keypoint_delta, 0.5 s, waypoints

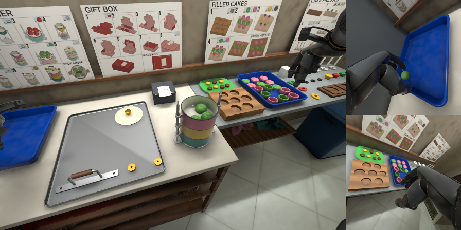R 411 250 443, 1 100 0, 40 0 92, 42, tips 17 18 124, 26 76 125, 6 76 125, -13 40 67. L -594 401 294, -15 97 -20, 87 3 -49, 30, tips 16 -14 123, 26 -78 125, 6 -44 74, -13 -40 67. Base. Head -7 43. Camera 511, 0 69 73, 100 0 0

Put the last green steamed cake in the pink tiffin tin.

R500500500502500505498500496t500500500i500500500m500500500r500500500 L404553483507497491491494477t500500500i500500500m500500500r500500500 B500500500
